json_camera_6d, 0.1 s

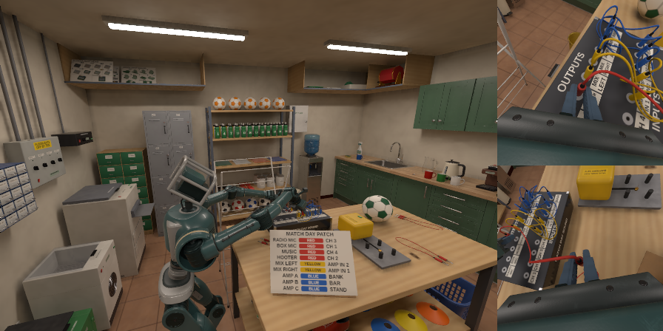R 343 285 1293, 52 64 57, 60 20 -77, 12. L 300 342 1670, 64 56 52, 51 19 -84, 13. Base. Camera 862, -1 -97 -23
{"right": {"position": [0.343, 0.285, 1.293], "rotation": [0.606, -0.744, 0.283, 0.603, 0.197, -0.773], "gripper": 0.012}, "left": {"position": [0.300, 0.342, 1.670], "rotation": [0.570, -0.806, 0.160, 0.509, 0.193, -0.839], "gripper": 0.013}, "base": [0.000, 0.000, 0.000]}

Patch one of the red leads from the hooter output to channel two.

{"right": {"position": [0.347, 0.287, 1.296], "rotation": [0.609, -0.740, 0.286, 0.603, 0.197, -0.773], "gripper": 0.001}, "left": {"position": [0.301, 0.362, 1.676], "rotation": [0.596, -0.784, 0.176, 0.510, 0.200, -0.837], "gripper": 0.000}, "base": [0.000, 0.000, 0.000]}
